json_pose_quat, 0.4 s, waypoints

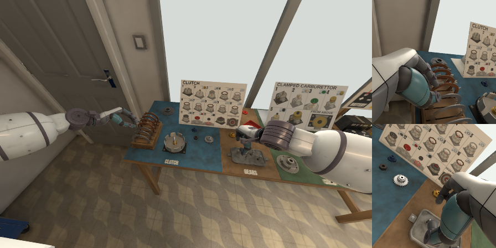R 587 -230 102, -1 1 -100, 100 9 -1, 27, tips 24 25 134, 25 90 135, 8 55 92. L 658 371 128, 6 -71 -70, -100 -4 -4, 13, tips 21 -42 154, 30 -75 154, 6 -75 154. Base. Head 6 46. Camera 185 9 646, 69 8 -72, 11 -99 0
{"right": {"position": [0.587, -0.230, 0.102], "rotation": [0.008, -0.676, -0.737, -0.001], "gripper": 0.027, "thumb": [0.024, 0.025, 0.134], "index": [0.025, 0.090, 0.135], "middle": [0.008, 0.055, 0.092]}, "left": {"position": [0.658, 0.371, 0.128], "rotation": [0.254, 0.660, -0.645, 0.292], "gripper": 0.013, "thumb": [0.021, -0.042, 0.154], "index": [0.030, -0.075, 0.154], "middle": [0.006, -0.075, 0.154]}, "base": [0.000, 0.000, 0.000], "head": [0.109, 0.799]}

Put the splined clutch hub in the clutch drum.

{"right": {"position": [0.577, -0.385, 0.092], "rotation": [0.004, -0.678, -0.735, 0.002], "gripper": 0.025, "thumb": [0.024, 0.027, 0.133], "middle": [0.008, 0.055, 0.093]}, "head": [0.107, 0.799]}
